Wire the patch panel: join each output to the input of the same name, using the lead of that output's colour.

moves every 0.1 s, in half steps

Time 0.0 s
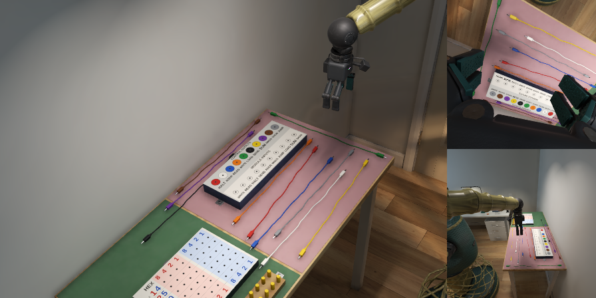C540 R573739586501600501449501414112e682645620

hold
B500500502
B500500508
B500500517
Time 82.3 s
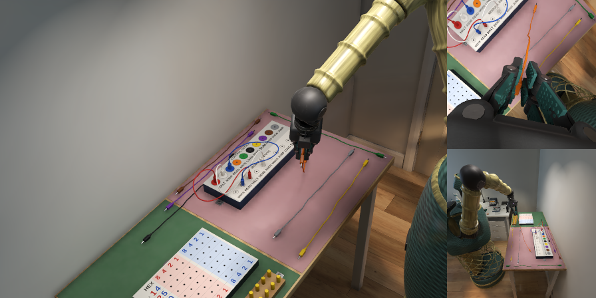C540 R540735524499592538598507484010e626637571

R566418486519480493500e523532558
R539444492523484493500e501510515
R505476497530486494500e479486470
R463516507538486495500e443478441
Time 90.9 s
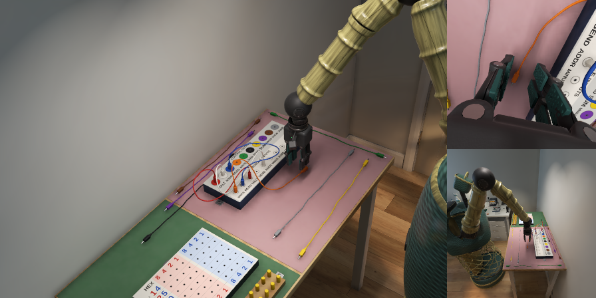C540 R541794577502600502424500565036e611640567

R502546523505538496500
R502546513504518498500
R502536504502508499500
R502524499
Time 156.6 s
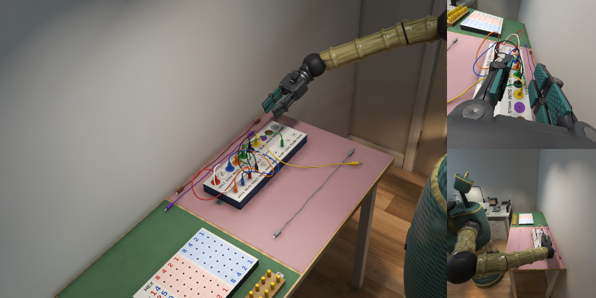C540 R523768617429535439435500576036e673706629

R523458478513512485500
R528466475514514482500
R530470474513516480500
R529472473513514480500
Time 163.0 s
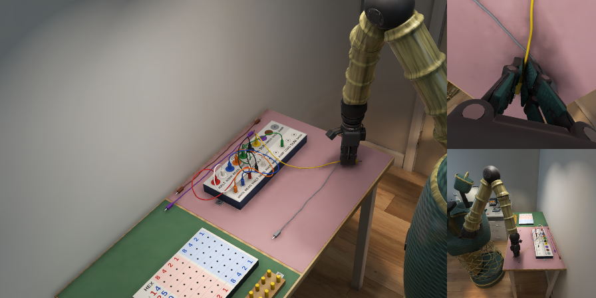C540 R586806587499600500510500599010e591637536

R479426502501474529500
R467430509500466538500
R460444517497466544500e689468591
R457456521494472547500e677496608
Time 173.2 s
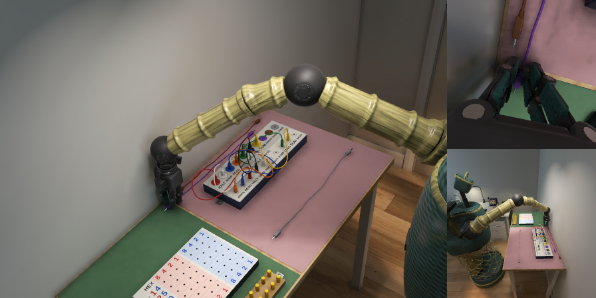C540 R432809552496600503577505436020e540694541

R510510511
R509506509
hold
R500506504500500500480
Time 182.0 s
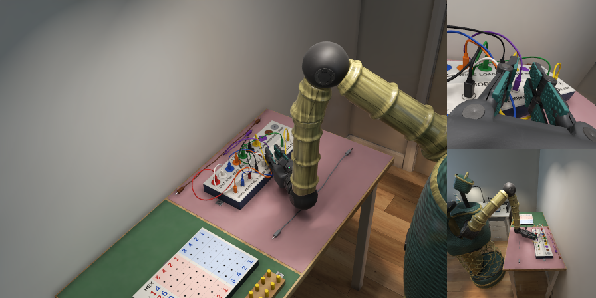C540 R520791582466504594594500534022e551670526

R525452428485514496500e552430475
R528444424479520494500e570416484
R521436439472526493500e588410508
R515432462467532492500e602412537
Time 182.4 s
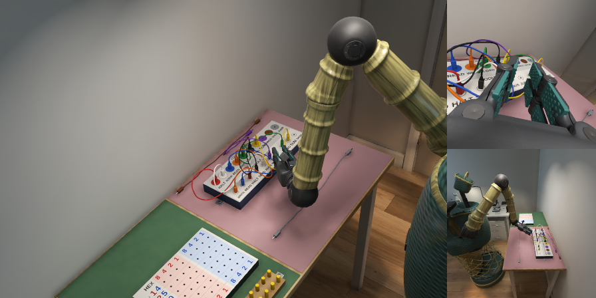C540 R525778568482521596598500518022e565654523

R507428488459538493500e613422568
R502426508456542497500e615440591
R502426521453544500500e611458604
R504428527453544503500e602474606
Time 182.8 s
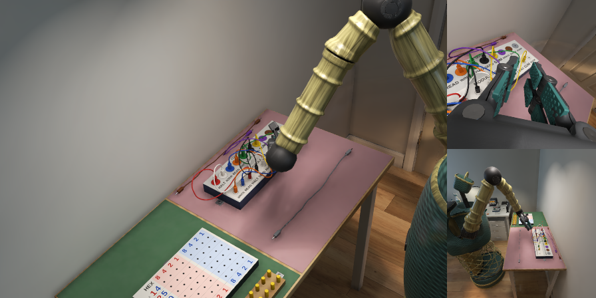C540 R526765569508547588600498492022e589640541

R508430525450546507500e597486604
R512436525452548510500e591498600
R512446534454548516500e586510600
R513458545456550519514e579520599
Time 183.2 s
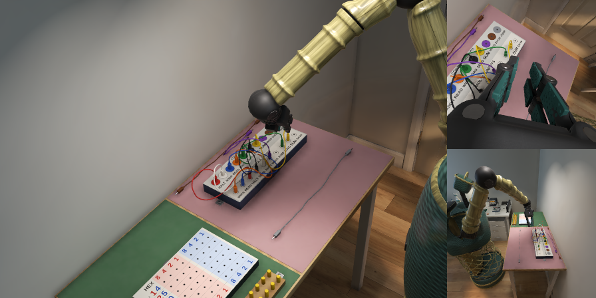C540 R529750576530578554590497456022e608639563

R513472554461556521500e569526591
R512484561468562520500e554530580
R508492558476570518500e540528559
R506492555484578517500e526520541
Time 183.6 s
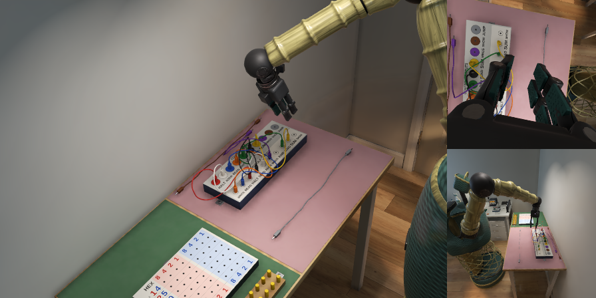C540 R531747589534592519559494420036e620645580

R503492547491584513500e519514526
R500494542494588512500e516510519
R494502538495590513500
R488504535498592514500
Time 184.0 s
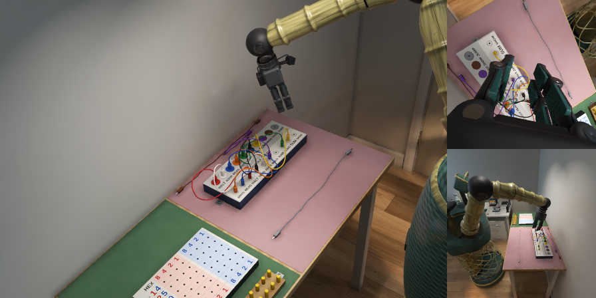C540 R530747598528596492498493400036e624647585

R483504533501592515500
R475502532504592513500e510492493
R468504535506592513500
R460506537508594512500
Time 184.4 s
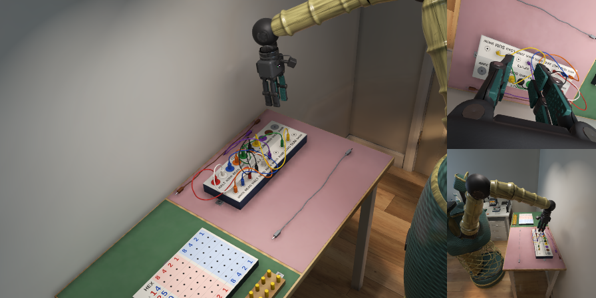C540 R525748605509598482435492424036e626646583

R455510540510594511500
R449512542512596510500e459480453
R445516551515596508500e438484446
R439518558516596506500e417490438
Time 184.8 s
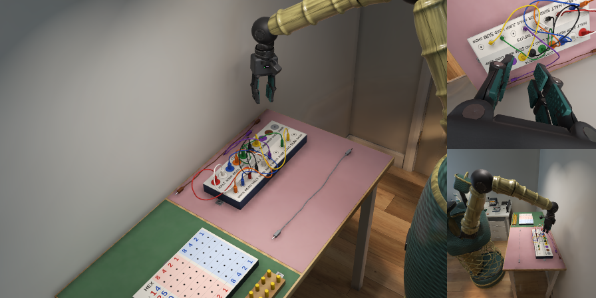C540 R515750614494599489403491476036e617642573

R436520565516596501500e396502433
R438524570515594499500
R445536569514584497500
R455552562512568497500
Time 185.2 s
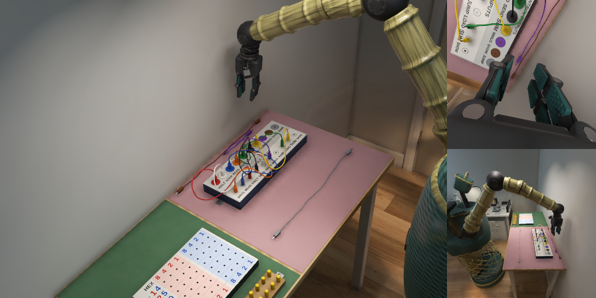C540 R501757630492600506413490547036e593646561

R470578543510546497500
R484600526505528497500
R494614510504512498500
R499622503e461548525
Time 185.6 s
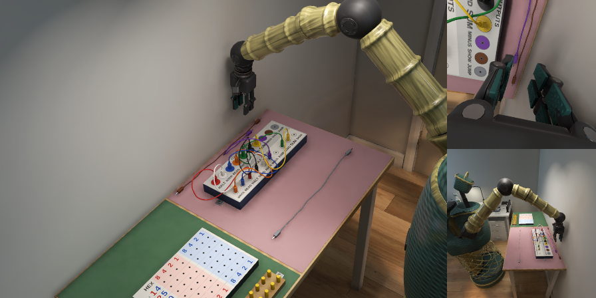C540 R497778635496599511423490563036e577657560

R501618497e467546529
R502604499e470546526
R501584497e474540519
R501568497e478532515
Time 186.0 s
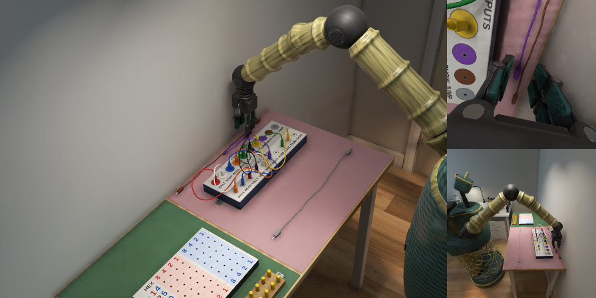C540 R497798635496599511422490562036e571667565

R501544497e485522510
R501526497e492514506
R499512498e497506504
Re499502503
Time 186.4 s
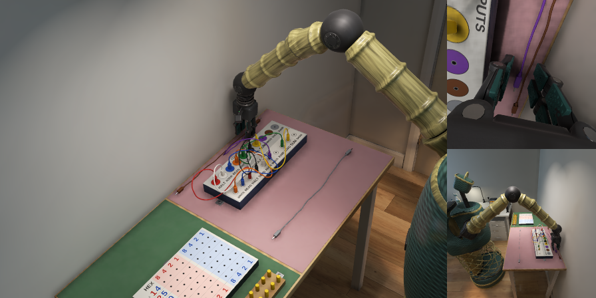C540 R497805635496599511422490562036e568670567

hold
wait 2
R499508498500504500481
R497518499
R497522499500502500500
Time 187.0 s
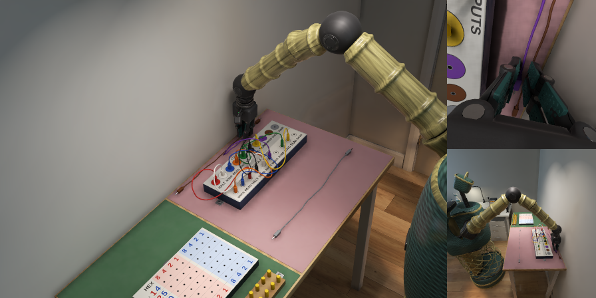C540 R497807635496599511423489563016e567671567

R500520500
R502512499
hold
R499504498500500500483
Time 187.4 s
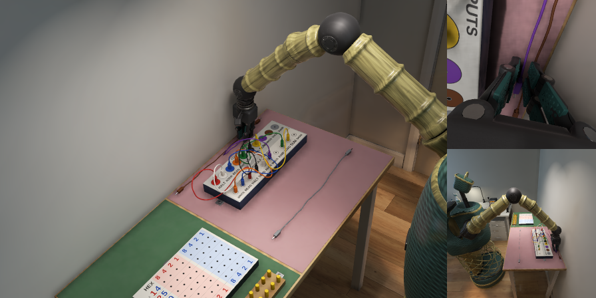C540 R497809635495599511424489564017e567673568

hold
hold
hold
hold
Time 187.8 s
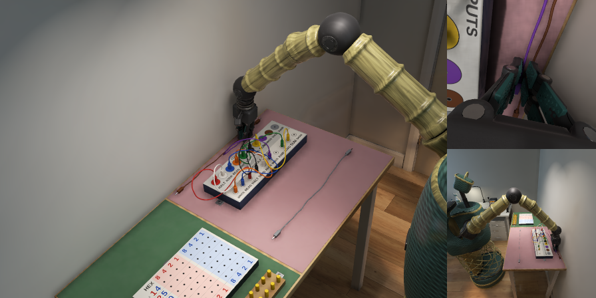C540 R497809635495599511424489564010e567673568

hold
R500502500
hold
hold
R500490500
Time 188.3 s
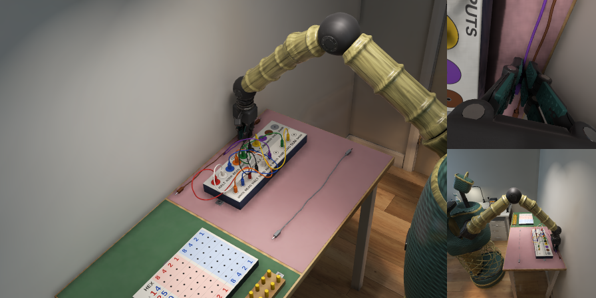C540 R497809635495599511424489564010e567673568

R499474498
R502446499495500504500
R504418498488498508500
R505390502480496514500
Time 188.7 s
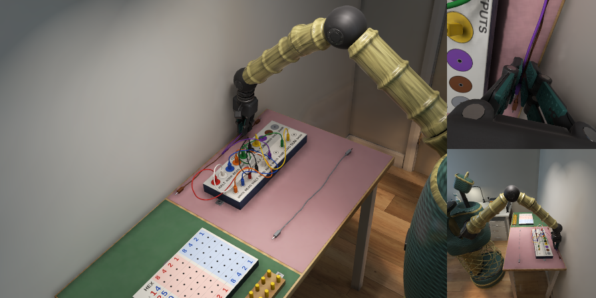C540 R497799635493599507424490564010e573667568

R507372505472496520500e612450561
R509360509466496526500e631460579
R512358510462496527500e633478582
R514372506458496529500
